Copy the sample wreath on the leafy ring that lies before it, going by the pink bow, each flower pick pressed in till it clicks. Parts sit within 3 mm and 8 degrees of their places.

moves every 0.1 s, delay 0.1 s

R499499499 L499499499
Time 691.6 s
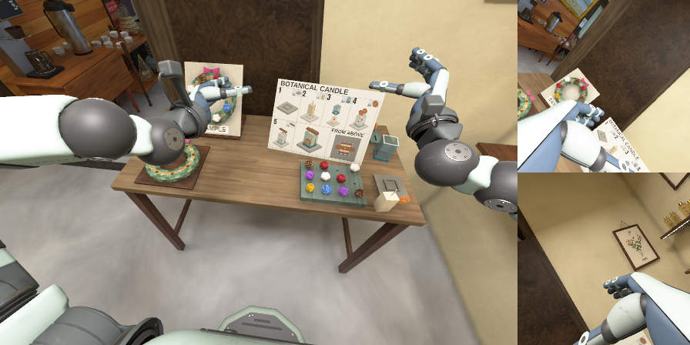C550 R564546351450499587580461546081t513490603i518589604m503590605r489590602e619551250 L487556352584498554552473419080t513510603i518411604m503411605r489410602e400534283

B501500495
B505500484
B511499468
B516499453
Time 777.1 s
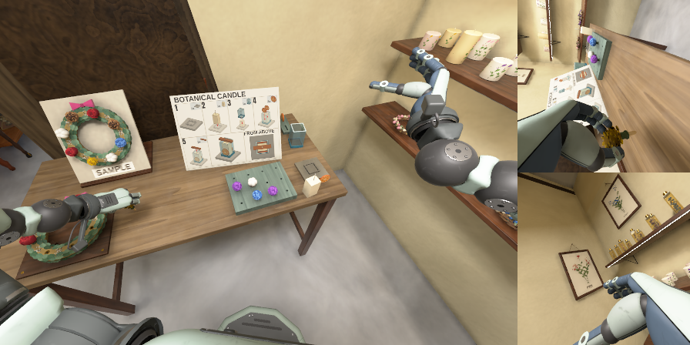C550 R564546351450499587580461546081t513490603i518589604m503590605r489590602e619551250 L397642334473585545414500449029t512483604i520441605m505440605r492465548e393537276

L449499478500487500500e494506497
L449499477501488500500e493508497
L450500476500488501500
L450501475500487501500e490511493
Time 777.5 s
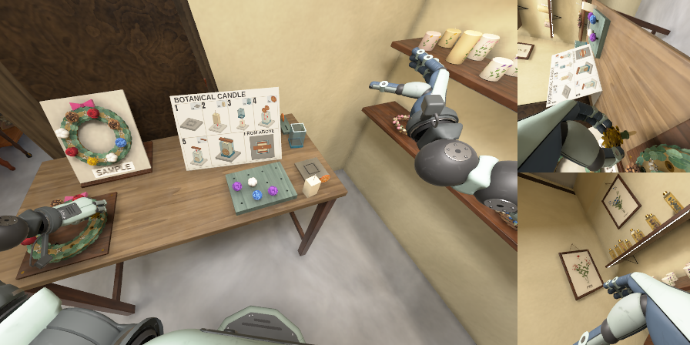C550 R564546351450499587580461546081t513490603i518589604m503590605r489590602e619551250 L372641324465585539426500433029t512483604i520441605m505440605r492465548e390540274

L451500473500487500500e489513494
L453502471500487500500
L455504471500487500500e488516491
L463506473501489500500t502486497r500499499e489519494
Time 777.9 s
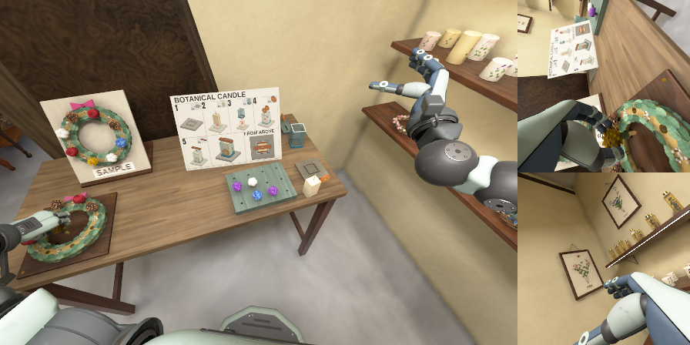C550 R564546351450499587580461546081t513490603i518589604m503590605r489590602e619551250 L351642313458585532439500420029t512483604i520441605m505440605r492465548e385545271

L472507477500492501500t502487497
L483509485500495501500
L493510493500497501500
L499507497
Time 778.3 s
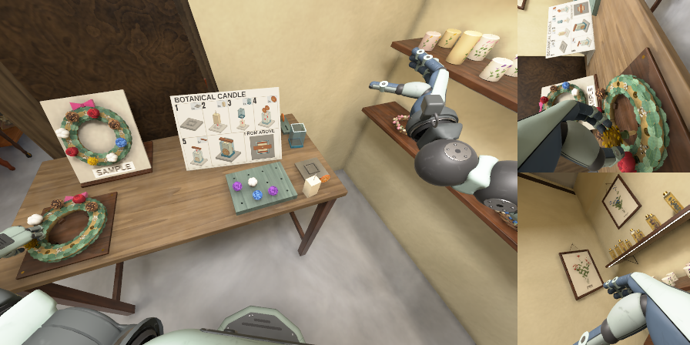C550 R564546352450499587580461546081t513490603i518589604m503590605r489590602e619551250 L338645304454585526450500414029t513483604i520441605m505440605r492464547e381552268

hold
hold
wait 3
L502499499
hold
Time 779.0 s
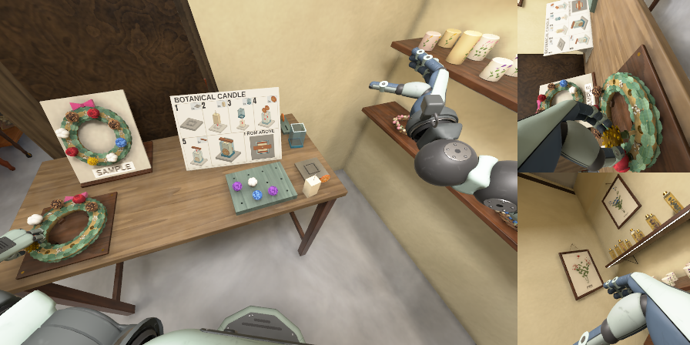C550 R564546352450499587580461546081t513490603i518589604m503590605r489590602e619551250 L337647303454585526451500413029t513483604i520441605m505440605r492464547e380553267

L502498499
hold
hold
L501501498
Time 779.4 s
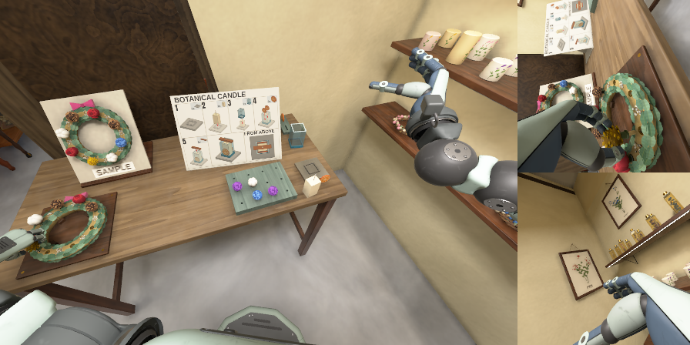C550 R564546352450499587580461546081t513490603i518589604m503590605r489590602e619551250 L338647303454585526451500413029t513483604i520441605m505440605r492464547e381553268

L501502497
L501504498
L501505499
L501507499
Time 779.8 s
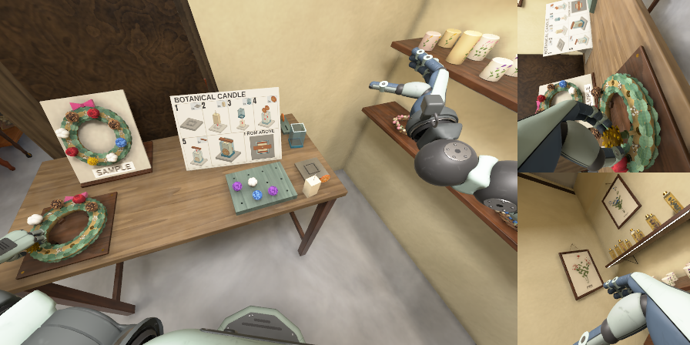C550 R564546352450499587580461546081t513490603i518589604m503590605r489590602e619551250 L338648303454585526451500413029t513483604i520441605m505440605r492464547e380554267

L501507499
hold
hold
hold
